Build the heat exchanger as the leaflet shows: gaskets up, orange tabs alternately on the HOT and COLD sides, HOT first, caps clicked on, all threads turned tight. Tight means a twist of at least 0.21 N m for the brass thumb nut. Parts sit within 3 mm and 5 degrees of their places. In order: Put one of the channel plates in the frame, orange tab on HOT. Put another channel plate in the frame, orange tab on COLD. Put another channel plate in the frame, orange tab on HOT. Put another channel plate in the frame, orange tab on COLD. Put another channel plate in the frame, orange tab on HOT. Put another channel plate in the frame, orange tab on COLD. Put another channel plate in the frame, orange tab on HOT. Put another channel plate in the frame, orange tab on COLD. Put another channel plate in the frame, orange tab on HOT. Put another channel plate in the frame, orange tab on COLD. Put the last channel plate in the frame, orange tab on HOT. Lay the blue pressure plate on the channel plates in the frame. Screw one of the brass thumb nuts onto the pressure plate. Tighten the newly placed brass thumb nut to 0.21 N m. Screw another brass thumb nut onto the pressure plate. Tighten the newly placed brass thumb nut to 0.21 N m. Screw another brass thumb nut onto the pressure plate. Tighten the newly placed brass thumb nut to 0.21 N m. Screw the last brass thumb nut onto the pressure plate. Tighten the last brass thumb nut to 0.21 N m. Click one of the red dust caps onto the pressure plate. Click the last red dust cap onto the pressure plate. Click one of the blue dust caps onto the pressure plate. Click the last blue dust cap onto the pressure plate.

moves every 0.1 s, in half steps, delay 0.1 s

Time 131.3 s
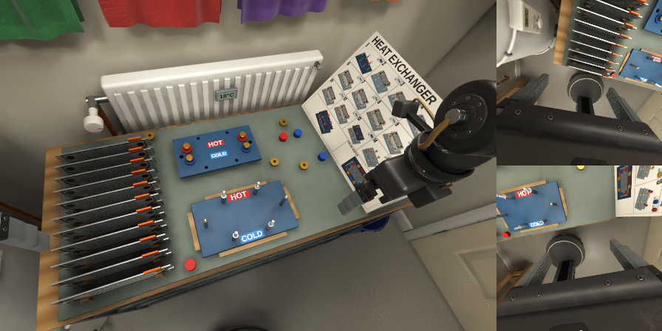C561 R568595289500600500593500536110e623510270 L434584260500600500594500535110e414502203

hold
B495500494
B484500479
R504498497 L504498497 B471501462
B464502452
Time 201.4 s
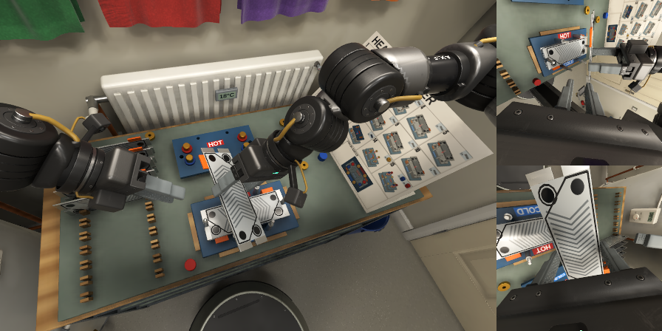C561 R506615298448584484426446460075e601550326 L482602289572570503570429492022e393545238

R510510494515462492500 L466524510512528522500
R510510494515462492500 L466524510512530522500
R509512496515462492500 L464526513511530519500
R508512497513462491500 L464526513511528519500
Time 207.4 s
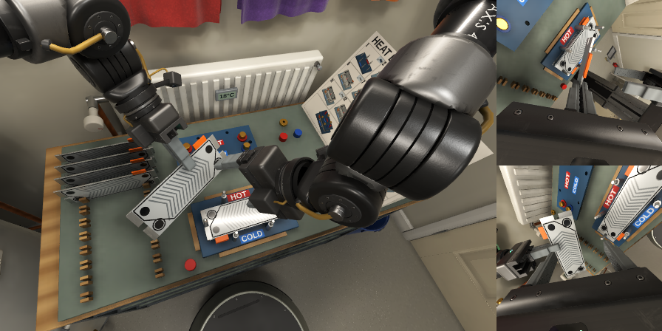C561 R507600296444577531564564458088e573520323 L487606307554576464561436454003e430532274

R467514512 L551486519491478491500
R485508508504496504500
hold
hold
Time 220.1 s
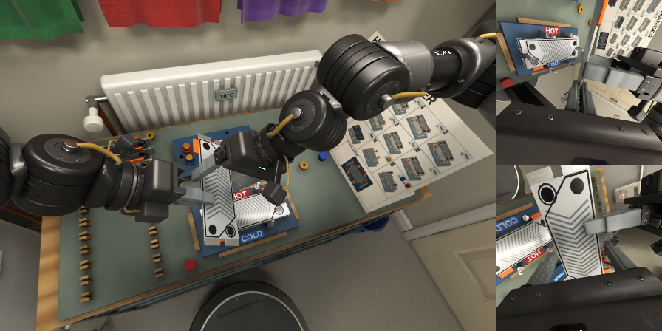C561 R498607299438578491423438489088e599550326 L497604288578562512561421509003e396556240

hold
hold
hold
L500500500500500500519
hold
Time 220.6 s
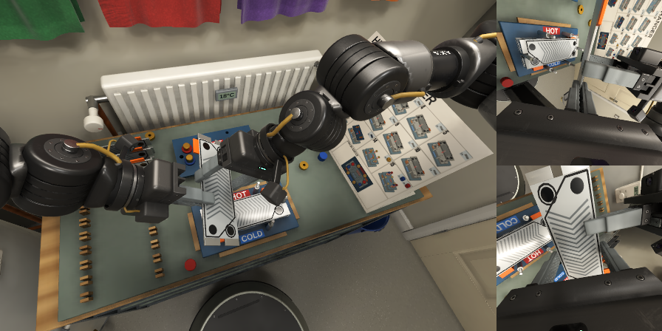C561 R498607299439578491422438489075e599550326 L497603288578562512561421509003e396556240

hold
hold
R504502500502498501500 L496496498
R523520503505492498500 L469478495500502500500
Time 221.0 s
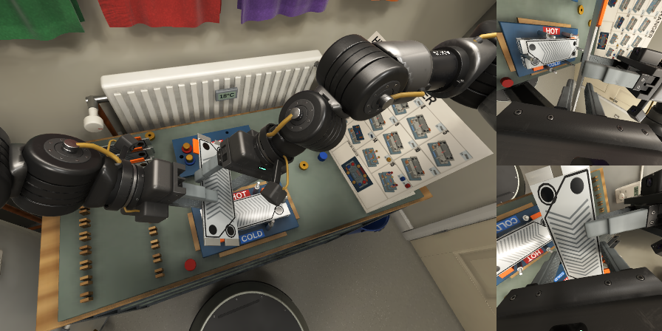C561 R498607299438578491423438489075e599550326 L497603289578562512561421509022e396556240

R543538504506482496500 L439462496503506504500e473458469
R542536501510472494500 L431472503506514510500e479448480
R527524496513466493500 L442496513508522515500
R512514495515464492500 L454518519509528518500
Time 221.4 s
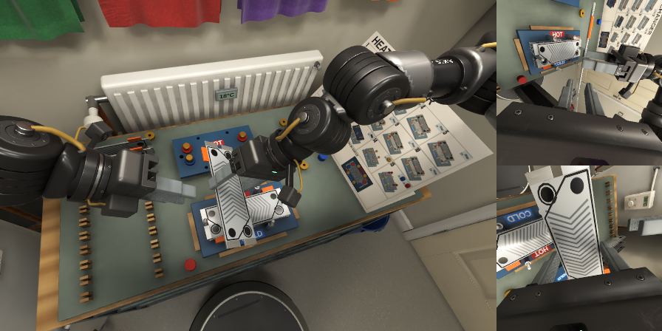C561 R505613299442580487423441475075e604553325 L487599288576565509565424503022e392549235

R507512495514462489500 L459524524511530519500
R507512495514462489500 L461526523511530519500
R509510496513464491500 L461526523511530519500
R510512494515464492500 L461526523512528520500
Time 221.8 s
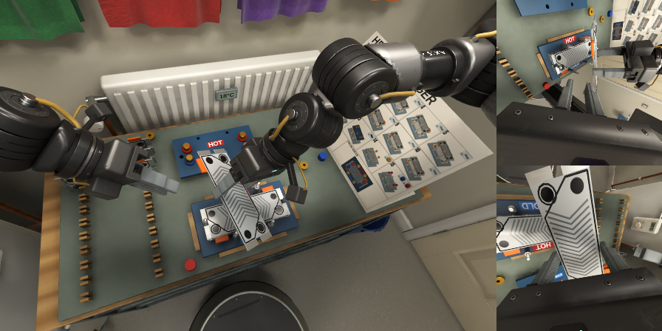C561 R506616298452586482429449451075e600550326 L478603293568573499572432485022e395544241

R511512496515462492500 L463526524512528520500
R509512496515462492500e468474502 L461524525512528520500
R509512496514462489500 L459526524511530519500
R509512496514464489500 L459526524512530520500
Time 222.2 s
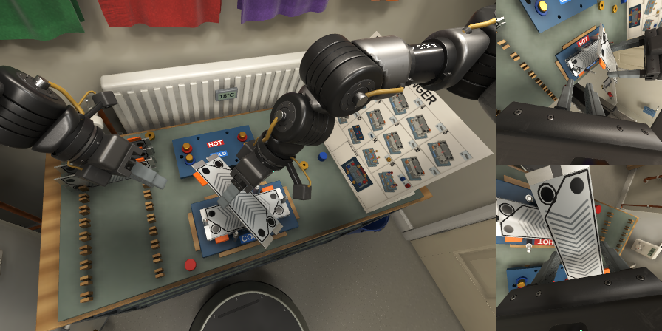C561 R508618297461590479442459430075e594546327 L471608298558581494575444465022e399539248

R511512496513462491500 L461526525512528522500
R510510498515462492500 L461524525512528522500
R510510498515462492500 L461524525510528521500
R511512496516462490500 L460524527511530519500
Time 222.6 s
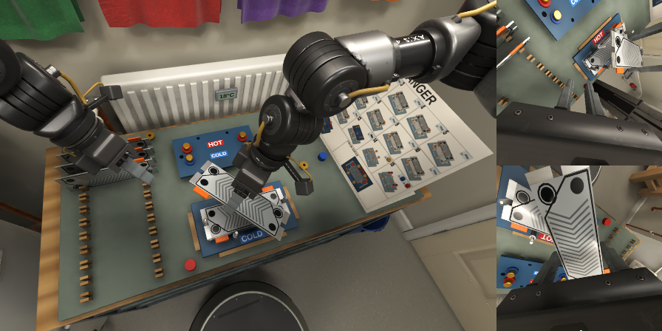C561 R510620297472594480460470413075e587542327 L463613303545589490573457447022e405535255

R510512498514464489500 L460526527512528520500
R508512497513464491500 L459524528512528520500
R508512497515462492500 L460524527512528520500
R510510498515462492500 L460524527512530520500
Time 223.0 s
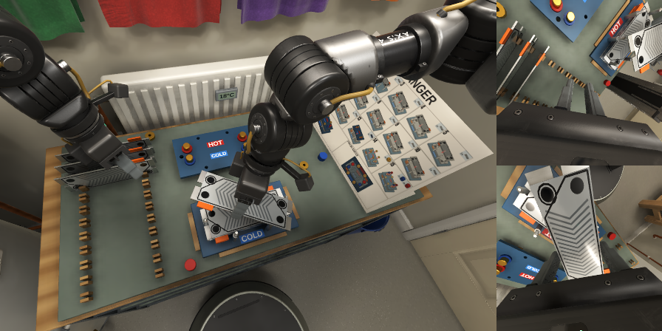C561 R512623296483597484481480404075e580539326 L455618308532594489565470431022e411532260

R509510500516462490500 L460524527512530520500
R509510500513464491500 L459524528511530519500
R510512498513462491500 L459522528511528519500e526488520
R509510500515462492500 L460524527512528520500
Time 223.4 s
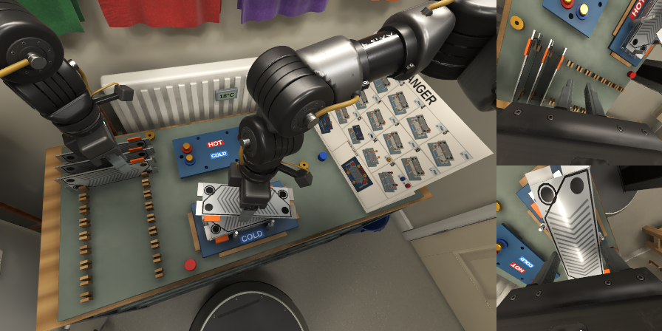C561 R513625296492599490506491401075e573536324 L447623314518598492553483417022e416530265

R509514500515464492500 L459522528512528520500
R507532499513470493500 L459522528512528520500
R505548498510478494500 L461520528511526519500
R503540499506488496500 L478514518507518513500
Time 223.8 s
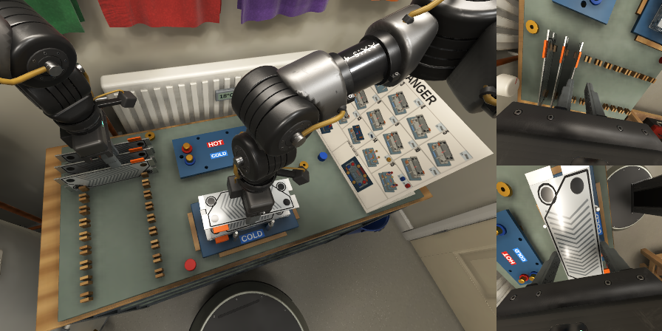C561 R515630296499600498528499404075e566536322 L439627319504600498537496407022e420529268

R500518500 L489506508
hold
hold
hold
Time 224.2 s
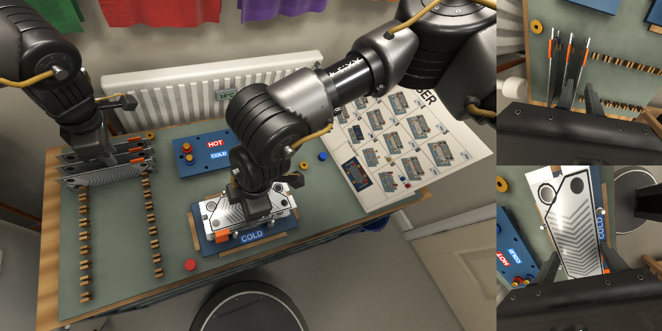C561 R515634296500600500531500405075e564539321 L437629321500600500532500405022e422530269

hold
R500508500 L502524501
R500520500 L503548499
R500542500 L503564499
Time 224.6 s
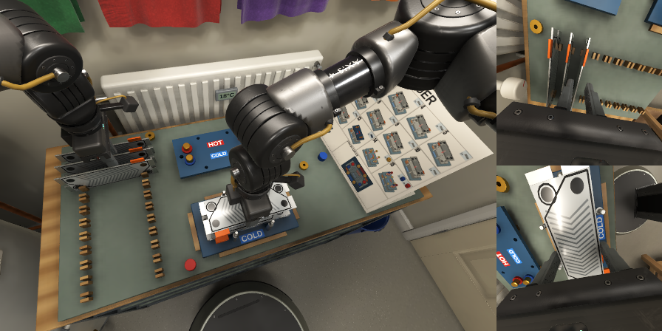C561 R515635296500600500531500405075e564539321 L437631321500600500532500405022e422531269

R499556502 L500558500
R503554499 L500544500
R500540500e496524496 L501530498
R501520498
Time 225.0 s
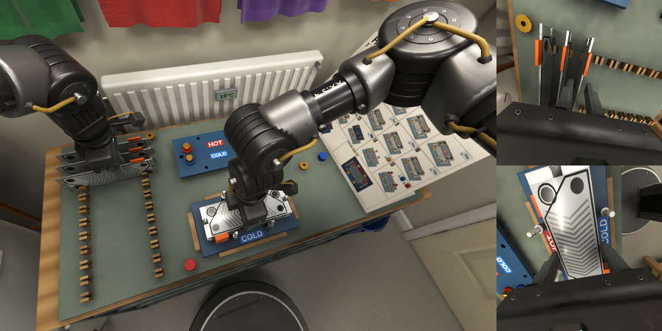C561 R515645296500600500531500405075e563546320 L437642321500600500532500405022e424539270

R501508498 L501504498
hold
R500502500500500500513 L500500500500500500478
hold
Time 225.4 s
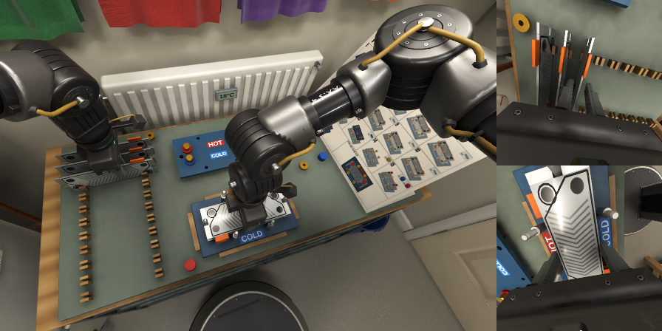C561 R515646296500600501531501405075e563548320 L437643321500600500532500405022e424540270

hold
hold
R500492500 L500494500
R500456500 L501464498
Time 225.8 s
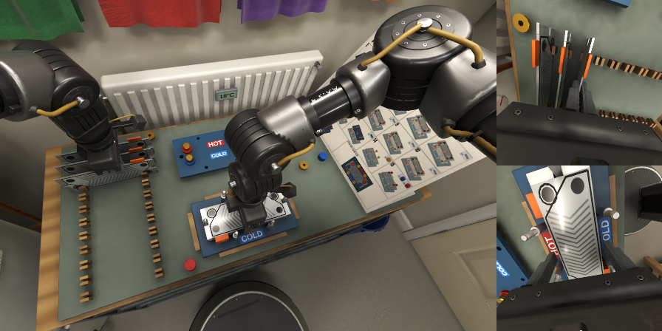C561 R515647296500600500531500405088e562548320 L437643321500600500532500405003e424540270

R500416500500498500500 L504430493498500499500
R498394499504494504500 L511414470487500495500e492436494
R496396498509488509500 L521418441473500491500e496440496
R494420499515480514500 L527430424465500489500e501454498
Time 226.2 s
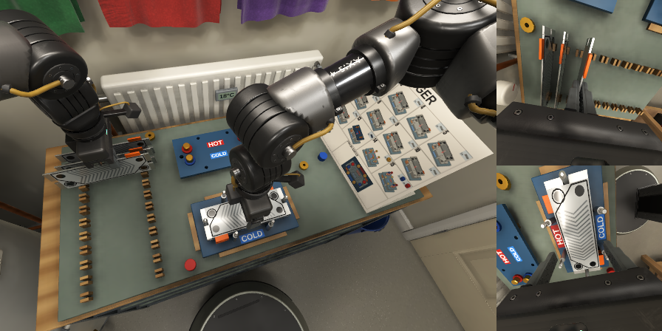C561 R515631296498600502534503406088e564538321 L438631317502600495532495405003e422533269

R491444500519476516500 L534438421463498485500e504466500
R488460501520474517500 L545446433463492484500e515472505
R487462503522474518500 L558452448466486483500e523478512
R489462499521474520500 L570462473471478486500e529488517
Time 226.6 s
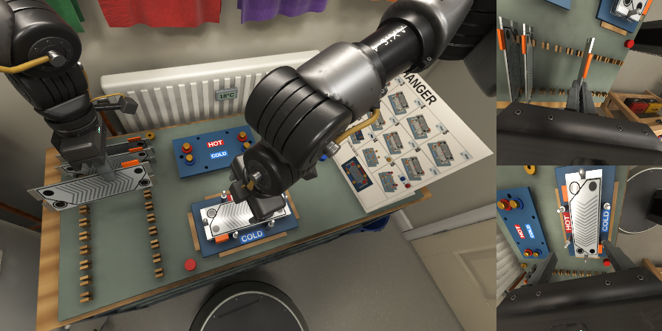C561 R513620297486598513547519414088e565528322 L445619304512595472533470411003e422525269

R491458500521474520500 L581466496479472485500e529500519
R490462497521474520500 L587474510482466486500e533506519
R488460501522474518500 L586478517483464485500e526504515
R487462498522472518500 L583480517485464486500
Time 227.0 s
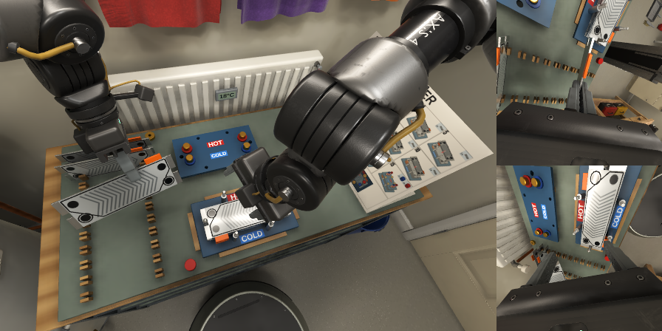C561 R511612296470592524557537427088e567523322 L461613303527589463546454424003e428524272

R487458498521472520500 L583476517485464486500
R488462496521474520500 L584478516485466486500
R488458496521474520500 L585476518485466486500
R490460497522474518500 L583478517485466486500
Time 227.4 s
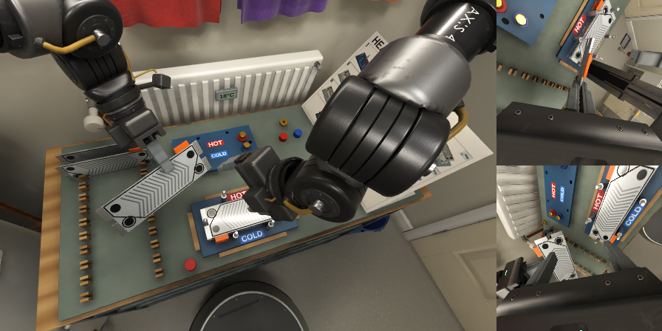C561 R508605296454584530563555445088e570520322 L477609306544582462557442441003e431527274

R486462497520474517500 L582476519484464487500
R470486505519476516500 L582476519485464486500
R458506512515480514500 L579478517487466487500
R469514513509490509500 L552486513491478491500
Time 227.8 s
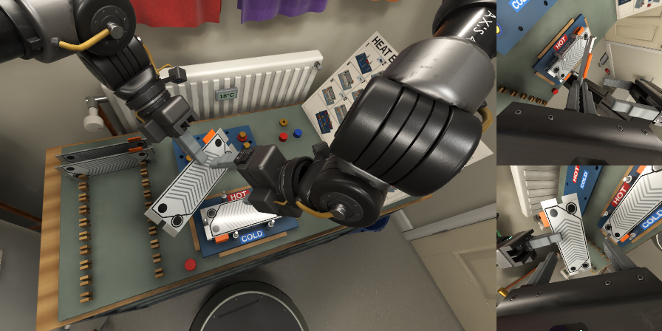C561 R504599296440573531564568465088e574522324 L493604309559573467563432462003e431534275

R485508508
hold
hold
hold
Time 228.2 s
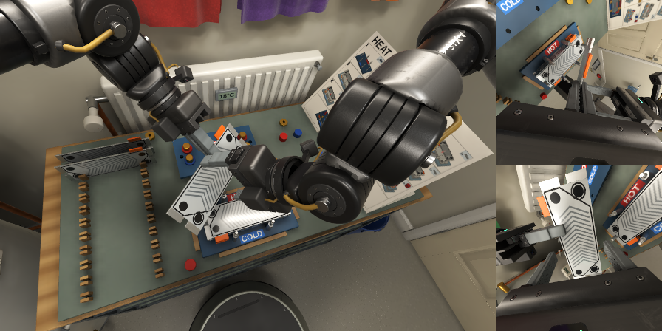C561 R501601298437571532563571468088e578531325 L498603311563571469564429469003e431538274

hold
hold
R503502499 L502500501
hold
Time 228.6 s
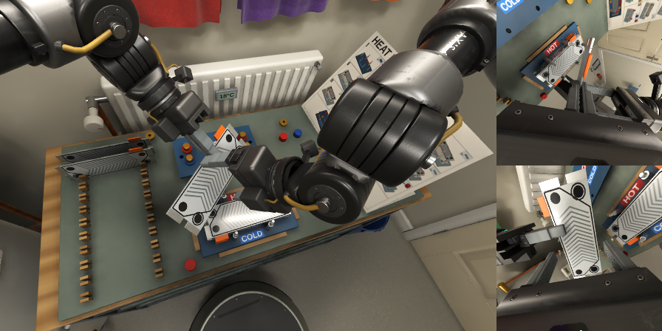C561 R501601298437571532563571468088e578531325 L498603311563571469564429469003e431538274

hold
hold
hold
R485518508
R470534514500498500500
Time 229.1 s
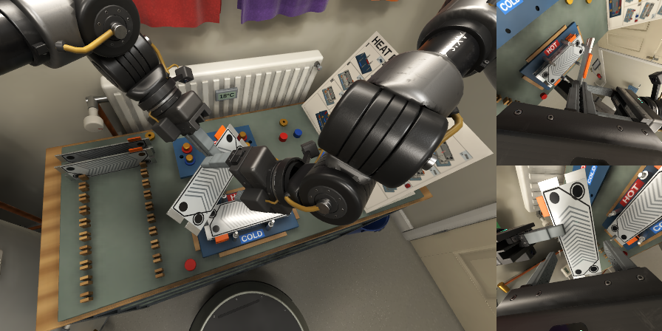C561 R501601298437571532563571468088e578531325 L498603311563571469564429469003e431538274

R470536516
R480524512
R490510506
hold
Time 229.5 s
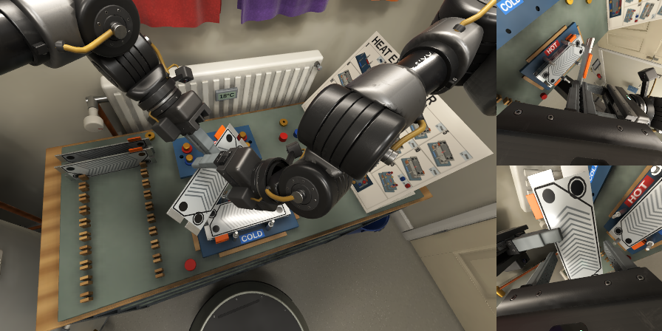C561 R496607300437571531564570469088e580540326 L498603311563571469564429469003e431538274

hold
R501500498502500501478
hold
hold
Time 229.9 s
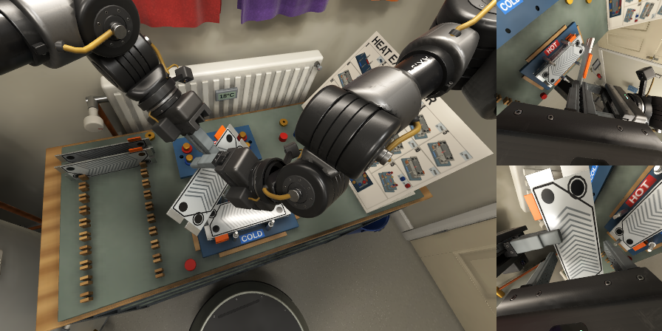C561 R496607301437571531563571469088e580541326 L498603310563571469564429469003e431538274

hold
hold
hold
L500498500500500500519
hold
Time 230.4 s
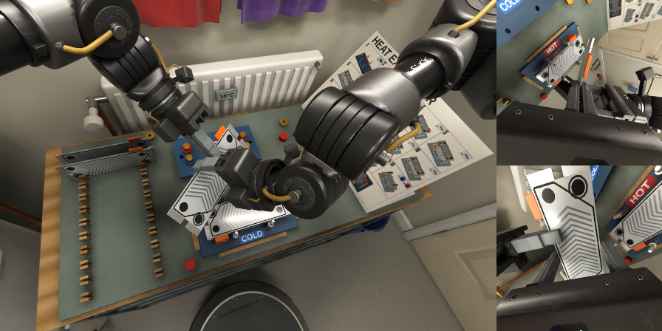C561 R496607301436570532563571469075e580542326 L498603310563571469564429469003e431538274

hold
hold
R503502499498502499500 L496496500
R521522490495506497500e495500497 L470476511502502501500
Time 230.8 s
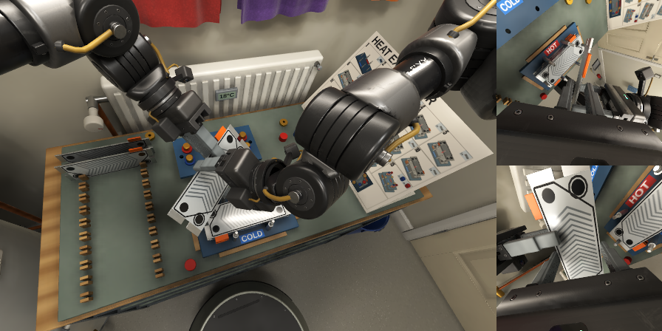C561 R496608301437571532563571469075e580542326 L498603311563571469563429469022e431538274

R539544484488512492500 L436458524504506504500e508434502
R541546485485518486500 L415474526511514510500e515426505
R530534493480524481500 L409508516517522515500e518444505
R521522499479528480500 L407534511520526519500e515466505
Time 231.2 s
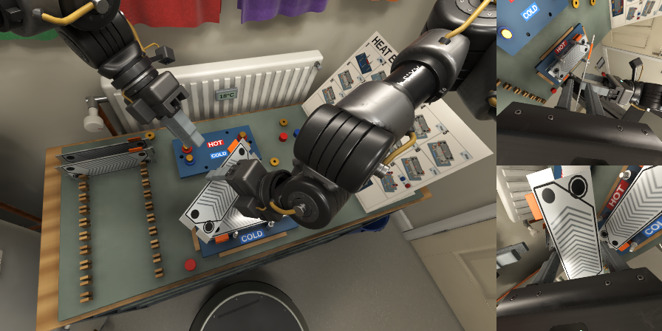C561 R502615298444577531564564458075e578542325 L486598315558575468564434461022e432529275

R518520500479528480500 L408542509521526520500
R518518500479528480500 L411544511521526520500
R521518499479528480500e471470492 L411544511523528521500
R521518499479526480500e473462491 L411542511523528521500
